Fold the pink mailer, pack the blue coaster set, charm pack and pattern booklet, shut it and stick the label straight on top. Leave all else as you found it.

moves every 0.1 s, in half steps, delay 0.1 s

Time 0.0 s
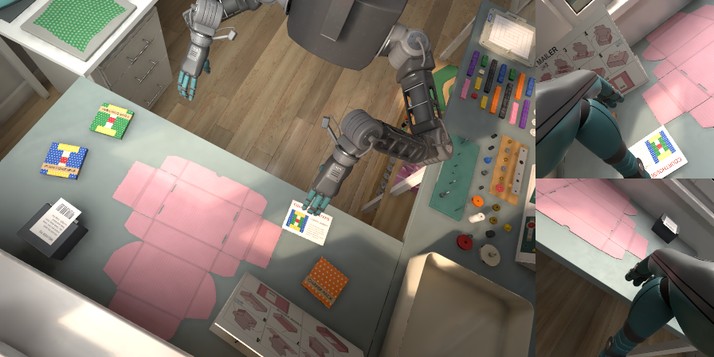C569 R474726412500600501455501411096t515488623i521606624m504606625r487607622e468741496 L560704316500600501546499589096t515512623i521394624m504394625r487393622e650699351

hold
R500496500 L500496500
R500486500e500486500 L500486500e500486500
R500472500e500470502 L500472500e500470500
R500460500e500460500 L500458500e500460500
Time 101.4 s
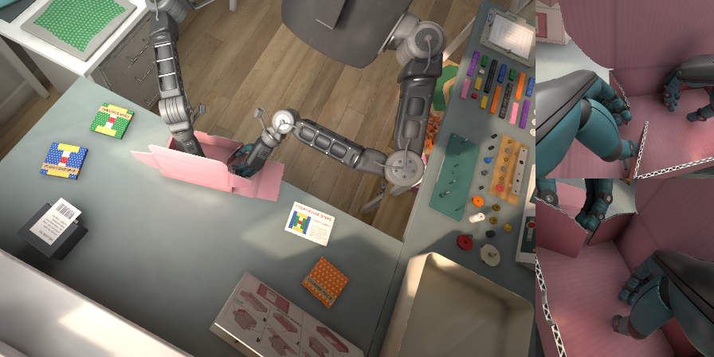C569 R476755352500600500545500411023t516529623i520566625m504568625r487570621e449694461 L506746355445581519517488598029t514475624i521431626m504431625r488430622e618690330

L481502535516500498500
L490506530516500496500t502502501
L497504521
L501500508t500504501
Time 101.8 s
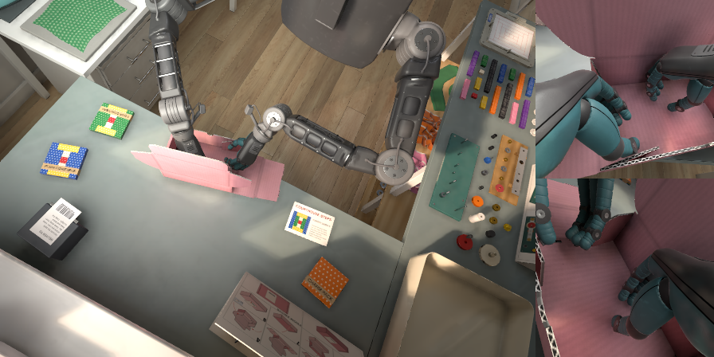C569 R476755352500600500545500411023t516529623i520566625m504568625r487570621e449694461 L501746361447579529517476596027t517473624i521430626m504431625r488430622e612691331

L503488492493506497500t500505501
L505470477485512494500t499506501
L514446472481516493500t499504500e509452479
L523434479483516492500t498503500e515444476
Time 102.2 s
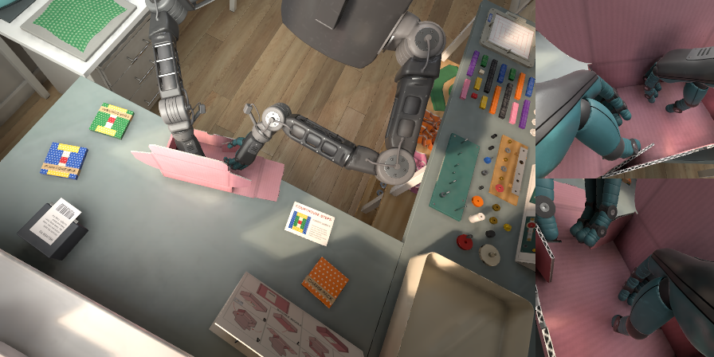C569 R476755353500600500545500411023t516529623i520566625m504568625r487570621e449694461 L501742359450582528520479596030t517476625i521430626m504431625r488430622e612688330

L521456489t498500499
L510486499498502498500t499498500
Lt500498500
hold
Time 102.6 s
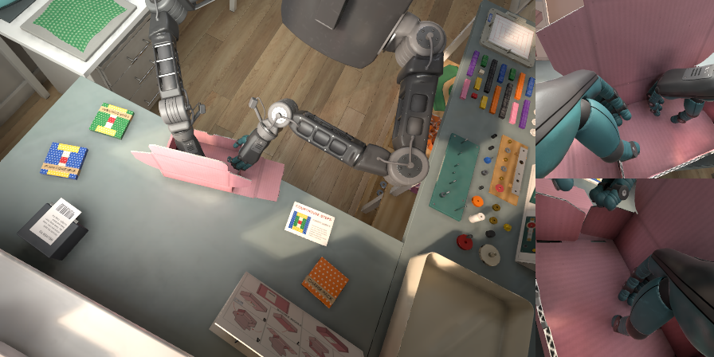C569 R476755352500600500545500411023t516529623i520566625m504568625r487570621e449694461 L504733355455585525527486595032t515477624i521430626m504431625r488430622e615681327

hold
L531490504488508504500t500511500i500489500m500488500r500489500
L557480506477516509500t500512500i500488500m500487500r500488500
L571478504473520512500
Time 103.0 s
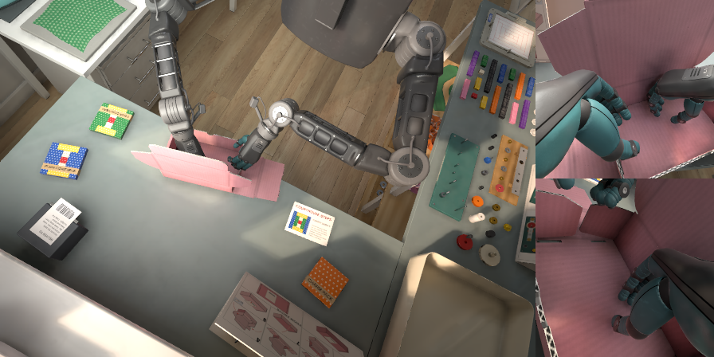C569 R476755353500600500545500411023t516529623i520566625m504568625r487570621e449694461 L506732355454586523529490595036t515478625i521428626m504428625r488427622e617680326

L569480504473520512500m500497500e580482497
L569484504473520512500e585482502
L571490504473520512500e592486509
L576496505473520512500e598490518
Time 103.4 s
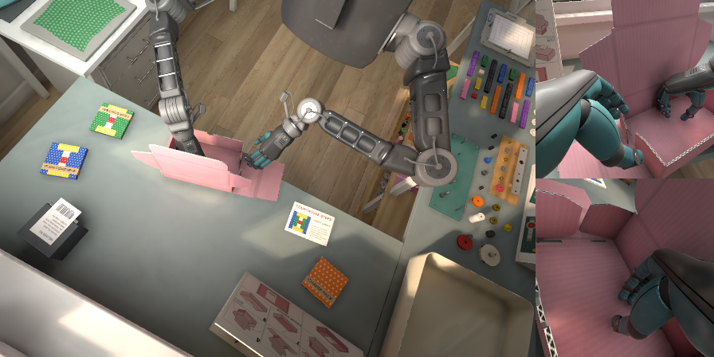C569 R476755353500600500545500411023t516529623i520566625m504568625r487570621e449694461 L521727355449585513543512590054t515488625i521419626m504418625r488418622e634677326

L575500503473520512500e601492528
L575504503473520512500e604490536
L573512502474520514500e601488544
L570522508474520514500
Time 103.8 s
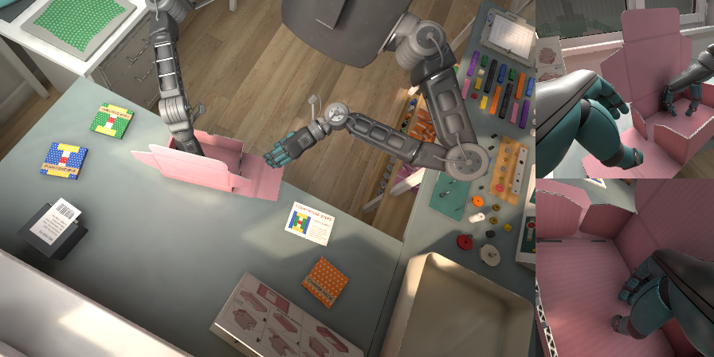C569 R476755353500600500545500411023t516529623i520566625m504568625r487570621e449694461 L536727355442582504554534577055t515488625i521418626m504418625r488418622e656675331

L569528514473520512500
L564534521473520512500
L560540524473520512500
L554548525473520512500
